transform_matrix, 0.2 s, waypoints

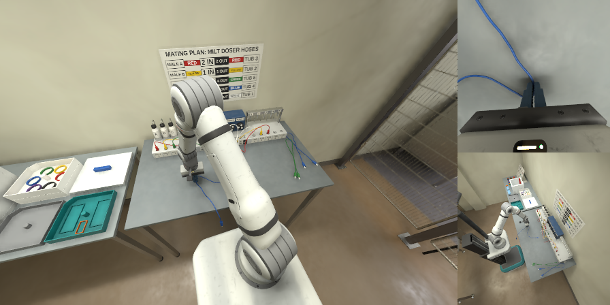R 498 165 27, 0 -1 -100, 8 100 -1, 3. Base. Head -17 47. Camera 1 127 747, 65 -20 -73, -29 -96 0
matrix: -0.996 0.084 0.000 0.498 0.084 0.996 -0.009 0.165 -0.001 -0.009 -1.000 0.027; gripper: 0.003
base: 0.000 0.000 0.000
head: -0.299 0.821

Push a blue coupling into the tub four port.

matrix: -0.996 0.085 0.003 0.500 0.085 0.996 -0.004 0.174 -0.004 -0.004 -1.000 0.015; gripper: 0.000
head: -0.298 0.818
